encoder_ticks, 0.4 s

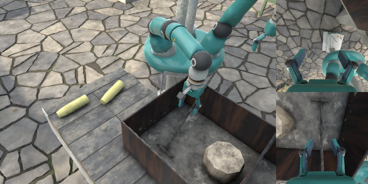R joints -21 64 34 -24 86 59, 644 -46 167, 8 -6 -100, -60 -80 0, 58. L joints -4 6 88 -20 87 5, 420 290 320, 0 0 -100, 0 -100 0, 96. Torso joints 525. Camera 1269 -205 864, -71 -6 -70, -8 100 -1
1811,2781,2435,1778,3029,2722,58,2002,2121,3054,1820,3036,2111,96,525

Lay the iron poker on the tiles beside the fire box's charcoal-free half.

1814,2784,2455,1777,3008,2734,40,2002,2122,3053,1820,3037,2111,96,525
